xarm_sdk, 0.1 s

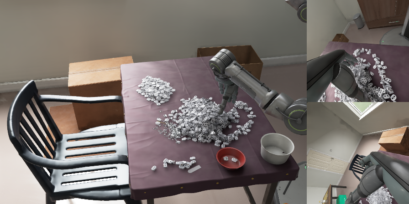R 732 2 547, -8 99 -12, 93 3 -37, 114, tips 18 -13 147, 25 124 148, 5 125 149, -15 125 145, -33 123 122. L 519 283 115, -1 21 -98, -8 97 21, 114, tips 18 13 147, 25 -124 148, 5 -124 149, -15 -125 145, -34 -123 122. Camera 109 1273 921, 50 -62 -60, -79 -61 -3
right.set_servo_cartesian([732.0, 2.3, 547.4, -108.6, -67.3, 21.8])
right.set_gripper_position(850)
right.move_thumb(17.8, -12.6, 147.0)
right.move_index(25.1, 124.1, 148.4)
right.move_middle(4.7, 124.6, 149.1)
right.move_ring(-14.9, 125.1, 144.7)
right.move_little(-33.4, 123.0, 122.4)
left.set_servo_cartesian([518.7, 282.6, 114.6, 167.9, 0.2, -175.4])
left.set_gripper_position(850)
left.move_thumb(18.1, 12.8, 146.8)
left.move_index(25.1, -124.4, 148.2)
left.move_middle(4.9, -124.4, 149.4)
left.move_ring(-14.7, -125.4, 144.6)
left.move_little(-33.5, -123.0, 122.4)

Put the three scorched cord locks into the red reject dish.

right.set_servo_cartesian([731.8, 2.5, 547.5, -108.6, -67.4, 21.9])
left.set_servo_cartesian([528.7, 336.9, 123.4, 167.8, 0.0, -179.4])
left.move_thumb(18.2, 12.8, 146.7)
left.move_index(25.0, -125.3, 148.0)
left.move_middle(4.9, -124.8, 149.0)
left.move_ring(-14.8, -125.6, 144.6)
left.move_little(-33.8, -123.1, 122.3)
